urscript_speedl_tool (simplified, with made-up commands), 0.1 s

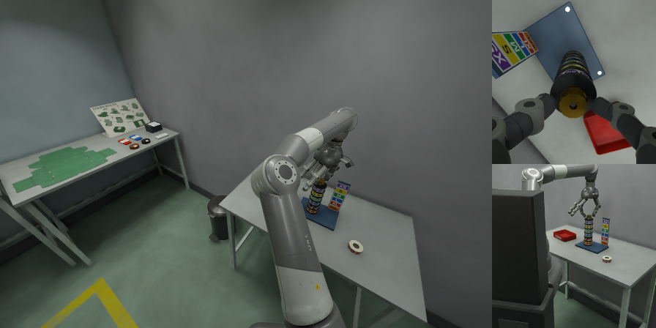R 351 512 610, 0 100 0, -91 0 -41, 40, tips 0 -33 175, 30 124 157, 0 30 178, -30 124 157. Base. Camera 1544, 0 58 82, 100 0 0

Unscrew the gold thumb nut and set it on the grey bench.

speedl(in_tool([0.000, 0.000, 0.000, -0.04, -0.02, 0.09]), a=5)
rq_move(209)
set_thumb([0.000, -0.010, -0.004])
set_index([0.000, 0.000, 0.000])
set_middle([0.000, 0.000, 0.000])
set_ring([0.000, 0.000, 0.000])
set_base([0.000, 0.000, 0.00])
